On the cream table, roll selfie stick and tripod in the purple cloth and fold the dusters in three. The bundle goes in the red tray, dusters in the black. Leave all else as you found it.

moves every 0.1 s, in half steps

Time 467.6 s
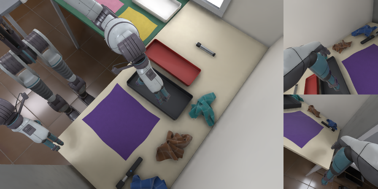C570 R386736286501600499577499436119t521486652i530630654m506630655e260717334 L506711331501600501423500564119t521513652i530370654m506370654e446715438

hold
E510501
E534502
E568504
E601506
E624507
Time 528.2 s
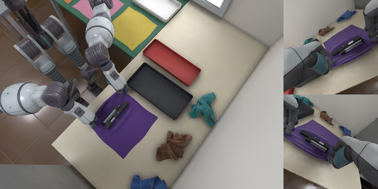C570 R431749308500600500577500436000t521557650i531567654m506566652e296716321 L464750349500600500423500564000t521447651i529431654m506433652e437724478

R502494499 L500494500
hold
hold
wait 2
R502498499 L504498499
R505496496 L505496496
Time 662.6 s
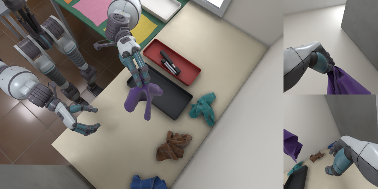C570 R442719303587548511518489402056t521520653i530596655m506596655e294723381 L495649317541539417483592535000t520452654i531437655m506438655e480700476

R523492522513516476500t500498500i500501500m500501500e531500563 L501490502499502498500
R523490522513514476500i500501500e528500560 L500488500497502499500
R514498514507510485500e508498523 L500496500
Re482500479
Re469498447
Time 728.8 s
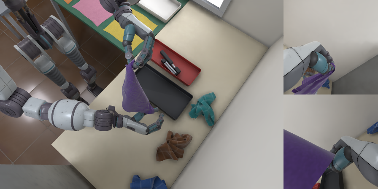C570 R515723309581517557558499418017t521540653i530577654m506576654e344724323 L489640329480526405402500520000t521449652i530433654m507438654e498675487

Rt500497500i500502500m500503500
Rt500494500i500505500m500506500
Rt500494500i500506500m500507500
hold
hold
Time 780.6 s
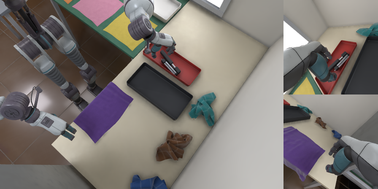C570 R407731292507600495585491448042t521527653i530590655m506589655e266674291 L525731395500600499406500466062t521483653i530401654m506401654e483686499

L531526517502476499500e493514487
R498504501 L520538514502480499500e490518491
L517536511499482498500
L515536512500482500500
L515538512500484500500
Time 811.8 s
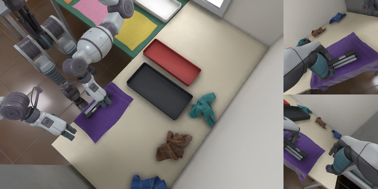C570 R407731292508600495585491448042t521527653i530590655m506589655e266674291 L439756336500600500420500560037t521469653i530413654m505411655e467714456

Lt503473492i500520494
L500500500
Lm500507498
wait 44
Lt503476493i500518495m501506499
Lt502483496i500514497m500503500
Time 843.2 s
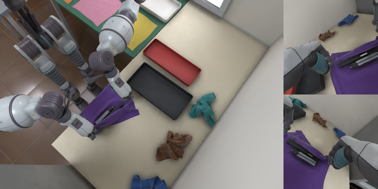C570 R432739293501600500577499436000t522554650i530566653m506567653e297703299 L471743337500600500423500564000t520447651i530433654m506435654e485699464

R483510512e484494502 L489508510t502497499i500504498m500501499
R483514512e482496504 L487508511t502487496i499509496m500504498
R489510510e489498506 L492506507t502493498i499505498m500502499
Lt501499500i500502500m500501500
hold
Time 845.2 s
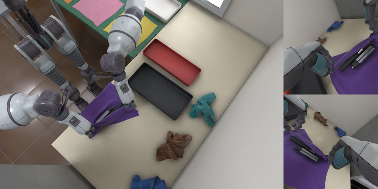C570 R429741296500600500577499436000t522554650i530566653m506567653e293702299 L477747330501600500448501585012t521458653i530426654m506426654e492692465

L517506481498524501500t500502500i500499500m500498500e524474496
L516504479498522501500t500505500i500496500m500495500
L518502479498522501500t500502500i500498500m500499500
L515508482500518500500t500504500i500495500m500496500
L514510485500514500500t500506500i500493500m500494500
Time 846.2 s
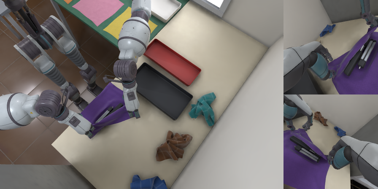C570 R429741296500600500577499436000t522554650i530566653m506567653e293702299 L483752323501600499468501595040t521472653i530411654m506412654e496687461

L502516495
L503514497
L502510499
L500510500
L500510500
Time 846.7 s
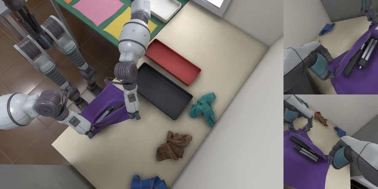C570 R429741296500600500577499436000t522554650i530566653m506567653e293702299 L483755322501600499468501595040t521472653i530411654m506412654e495689460

L498512501
L500512500
L500510500
L501508502t501501500
hold
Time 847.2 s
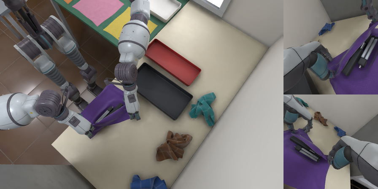C570 R429741296500600500577499436000t522554650i530566653m506567653e293702299 L483757322501600499468501595040t521472653i530411654m506412654e495689460

hold
L500508500t500501501
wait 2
Lt500499500i500502500m500502500
Lt501494499i500504499
Lt501487498i500508499m500504499
Lt502484497i499509499m500504499
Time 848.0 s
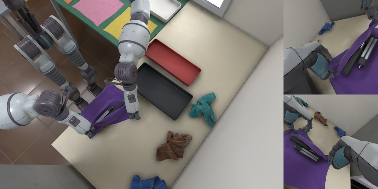C570 R429741296500600500577499436000t522554650i530566653m506567653e293702299 L483757322501600500468501595035t521470653i530416654m506414654e495689460

Lt502481496i499510498m500506499
Lt501488497m500505499
Lt500498500i500502500m500503500
Lt499505502i500498501
Lt499507502i501497501m500500501
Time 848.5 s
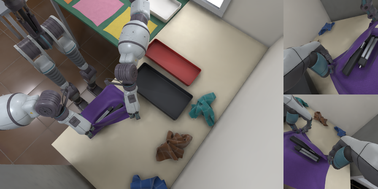C570 R429741295500600500577499436000t522554650i530566653m506567653e293702299 L483758322501600499468501595011t523454650i529425652m506420653e495690460

Lt499505502i500497501
Lt499506502i500497501
Lt499507502m500499501
Lt499509502i500497501
Lt499506502
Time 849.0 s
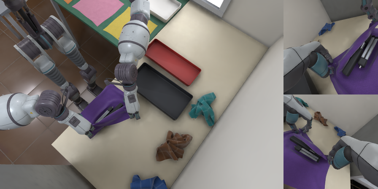C570 R429741296500600500577499436000t522554650i530566653m506567653e293702299 L483757322501600499468502595019t522459652i529420654m506419654e495689460

Lt500504501
Lt500498500i500502500m500501500
Lt501494499i500505499m500503499
Lt501491498i500507498m500504499
Lt501485495i500510497m500506498
Lt501487496i500508498
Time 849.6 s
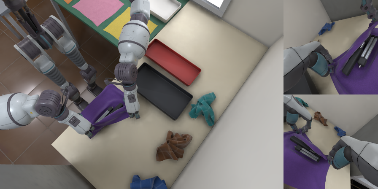C570 R429741296500600500577499436000t522554650i530566653m506567653e293702299 L483757322501600499468501595009t522453651i529425653m506423653e495690460

Lt501491497i500506498m500504499
Li500505499
R500500500 Lt501493498i500506499m500503500
Lt501492498
Li500507498m500502500
Lt501490497i500508498m500503500
hold
Lt501490496i500509497
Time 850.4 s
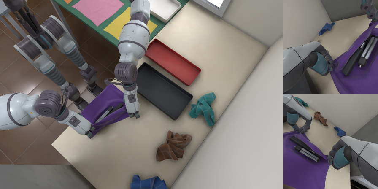C570 R429741296500600500577499436000t522554650i530566653m506567653e293702299 L483757322501600499468502595000t523447650i530429653m506430652e495689460

Lt501489496i499509497m501502499
Li499510497
hold
Lt502488496m500502500
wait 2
Lt502487495i500511496m500502499
hold
L500504500
R502498499 L498500501
L499496503
L499492503
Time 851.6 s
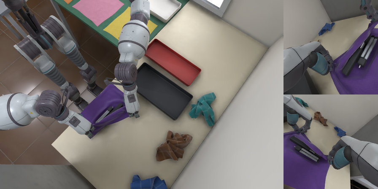C570 R429741295500600500577499436000t522554650i530566653m506567653e294702299 L483757322501600499468502595000t522447650i530429654m506432652e495689460

L499490503
L498490501
L498490501
L498488501
L498488501
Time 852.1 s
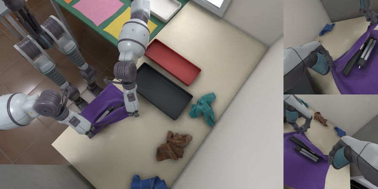C570 R429741295500600500577499436000t522554650i530567653m506567653e294702299 L482754322501600499468502595000t522447650i530429654m506432652e495689461

L499488503
L497488503
L496488506501498502500e505492502
L493486509501494502500e503496503
L491484512500490500500e498500507
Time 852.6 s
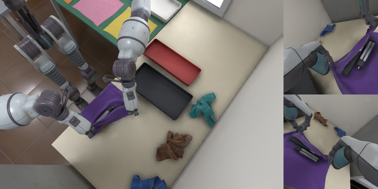C570 R429741295501600500577499436000t522554650i530567653m506567653e294702299 L482751324501600499466501594000t522447650i530429654m506432652e496687462

L488486513500490500500
L491484512502490499500
L489486512503490501500
L489486510500490500500
R503500501 L489484512500490500500
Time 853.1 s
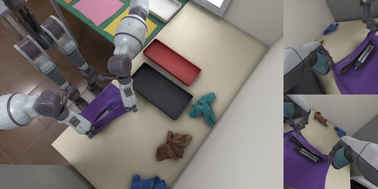C570 R429741295500600500577499436000t522554650i530567653m506567653e294702299 L479748326500600500459501591000t522447650i530429654m506432652e495689463

L489484512502490499500
L489486512502490499500
R498500501 L489490512500490500500
L488494513501490502500
L486494515500488500500
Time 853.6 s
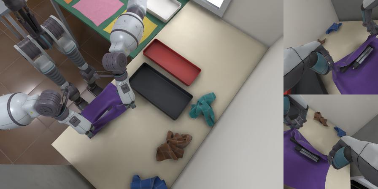C570 R429741296500600500577499436000t522554650i530567653m506567653e294702299 L476744330500600500450500587000t522447650i530429654m506432652e493690465

R499500503 L486496515500488500500
R497500503 L486498515500488500500
L486498514502488499500
R498500501 L486498514502488499500
R498500501 L486496514500488500500
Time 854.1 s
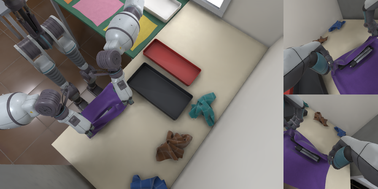C570 R429741296500600500577499436000t522554650i530567653m506567653e293702300 L473743334500600500441500581000t522447650i530429654m506432652e490693466

R496500501 L486498515500488500500
R497502503 L486500515500488500500
R495504504 L488502515500488500500e492506501
R495506504 L488504513502488499500
R493508505 L488508513502488499500
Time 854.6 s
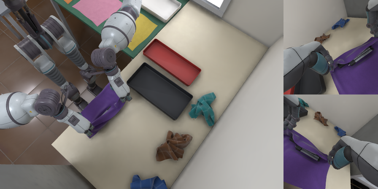C570 R428741297501600500577499436000t522554650i530567653m506567653e292702300 L470743337500600500433501574000t522447650i530429654m506432652e488696467

R494510506 L487510511500488500500
R492508507 L487510511500488500500
R494508506 L489508510500488500500
R491510505 L487510511502488499500
R493512505 L489510510502490499500
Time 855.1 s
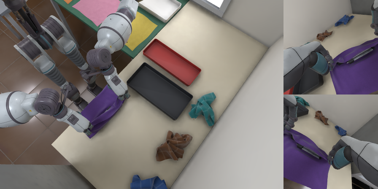C570 R426743298500600500577499436000t522554650i530566653m506567653e290702301 L467745340500600500426500567000t522447650i530429654m506432652e483699468

R493510505 L490510508500492500500
R495512504 L493512509
R495516504 L492512507
R496518506 L494514506
R494516506 L495512504
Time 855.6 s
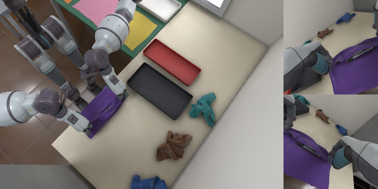C570 R425747299500600500577499436000t522554650i530566653m506567653e289702303 L464748342500600500423500564000t521447650i530429654m506432652e481701469

R495512504 L495512504
R496510501 L495508504
hold
hold
R500500500
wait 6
R498500501
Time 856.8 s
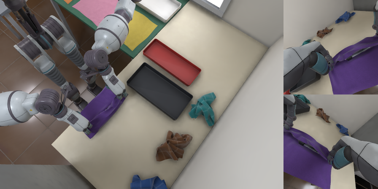C570 R424749300500600500577499436000t522554650i530567653m506567653e287702304 L463750343500600500423500564000t521447650i530430654m506432652e480702470

R495500504 L499502503
R493502505 L497502503
R494504506 L495504504
R492504507 L493502505
R492504507 L494504506
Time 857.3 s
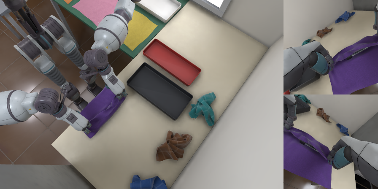C570 R423750301500600500577499436000t522554650i530566653m506567653e286702305 L463751343500600500423500564000t521447650i530429654m506432652e480702470

R491504505 L496502506
R491504505 L496504506
R492504507 L495502504
R492504507 L495504504e503498501
R494504506 L495504504e503498503
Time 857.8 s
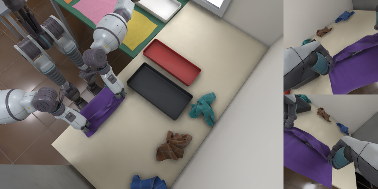C570 R421751303501600500577499436000t522554650i530566653m506567653e284702306 L461752345500600500423500564000t521447650i530429654m506432652e479702471

R493504505 L494504506e501500504
R493504505 L492504507
R491504505 L492506507
R491504505 L494506506
R494504506 L494506506
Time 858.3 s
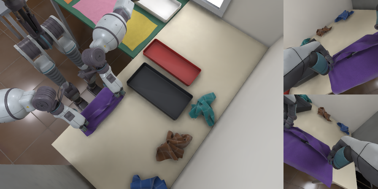C570 R419752304500600500577499436000t522554650i530566653m506567653e282701307 L460753346500600500423500564000t521447650i530429654m506432652e479702472

R496504506 L495504504
R495502504 L495502504
R496502501
hold
L500502500
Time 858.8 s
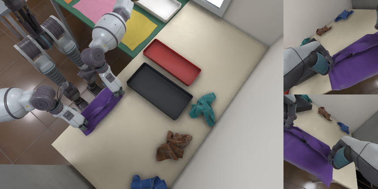C570 R418752305500600500577499436000t522554650i530566653m506567653e281701307 L459753347500600500423500564000t521447650i530429654m506432652e478703473

hold
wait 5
L498500501t502489497i499509497m500501500
R499500503t501508497i499493497m500498499 Lt501494498i500507498m500500501
R497502503t500498501i500499500m500501501 L497500503t501495499i500506498
Rt500489502i500506501m499506501 L497502503t501499499i500504498m500499500
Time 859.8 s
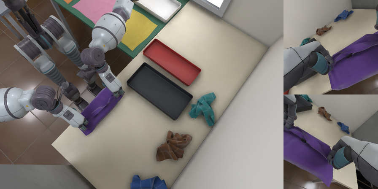C570 R417753305500600500577499436000t521553651i530568654m506568653e281701307 L458754348500600500423500564000t521447651i530429654m506432653e478703473

R496502501t500490502i500505501m499504501 L497502503t500504501i499501500m500497501
R496500501t501489502i500507501m500506501 L497502503t500512502i500496500m500493501
R497500503t500496501i500503501m500502501 L497500503t500510502i500497501m500496501
R499500503t500495500i500505500m500505500 L497500503t500510502i500494501m500495501
R499500503t500499500i500501500m500501500 L496500501t500504501i500498501m500498501
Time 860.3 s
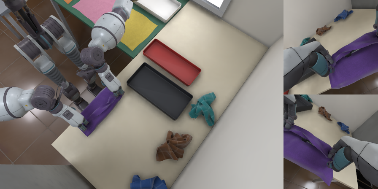C570 R417753306500600500577499436015t521541653i530576655m506575654e280701308 L458754348500600500423500564014t521459653i530425655m506425655e478703474

R496496501t500496500i500504500m500504500 L497496503t500505500i500496500m500495500
R496490501t500498500i500501500m500502500 L497490503t500501500i500500499m500499500
R494482502t500495500i500505500m500505500e498490488 L498482505t500503500i500497500m500497500
R495476504t500499500i500501500m500501500 L498478505t500501500i500498500m500499500
R494474502t500496500i500504500m500504500 L498474505t500504500i500495500m500496500
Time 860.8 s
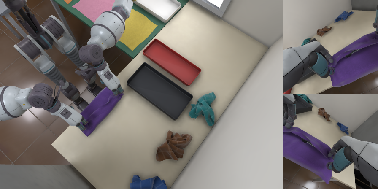C570 R416750306501600500577499436023t521537653i530579655m506580654e279699306 L457751349500600500423500564020t521462653i530422655m506421655e478703474

R494474502t500499500i500501500m500501500 L496472506t500501500i500499500m500499500
R491476503499496498500t500495500i500504500m500504500 L493474509497504497500t500504500i500497500m500496500e510488509
R487480505497490492500t500499500i500501500m500501500 L490480514494510494500t500501500i500499500m500499500
R481484507493484487500t500496500i500504500m500504500 L486484522488516491500t500505500i500496500m500496500
R475490509490478484500t500499500i500501500m500501500 L481488530485520488500t500501500i500499500m500499500
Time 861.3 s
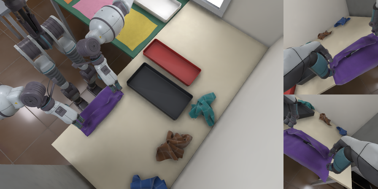C570 R413744307506600497582493443031t521532653i530584655m506584654e274694304 L455745353505600494428507569030t521467653i530417654m506417655e480699479

R474490509489476481500t500496500i500504500m500504500 L478488533483524487500t500504500i500496500m500496500
R474490509488476479500t500499500i500501500m500501500 L478488533482526485500t501501500i500499500m500499500
R473492507491476480500t500496500i500504500m500504500 L480490533482524485500t501504500i500496500m500496500
R475494507491476480500t500498500i500501500m500501500 L480490533483524487500t500501500i500499500m500499500
R479494505492480484500t500495500i500504500m500504500 L484492527485520488500t500504500i500496500m500496500
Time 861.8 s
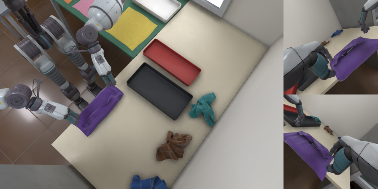C570 R407741309523597491589475461038t521529653i530587655m506587655e259677301 L450742359514597479445525580036t521470653i530414654m506413655e480691496

R483496506493484487500i500504500m500503500 L488494519490516491500t500505500i500496500m500496500e506470536
R491498503i500503500m500503500 L493498509494508496500i500496500
L499498503
R499502498500500500500 L500502500
hold
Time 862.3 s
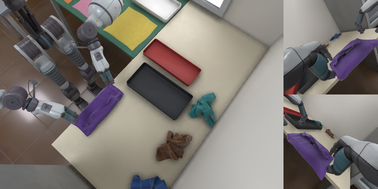C570 R405741310529595490590469468045t521526653i530590655m506591655e255672302 L449741362516595473452531582045t521475653i530409654m506409655e481687501

R500500500
R498502501499500496500t501499500i500501500m500501500
R494506502497498492500
R489512506497498484500t500498500i500502500m500502500
R486518507494496477500i500501500
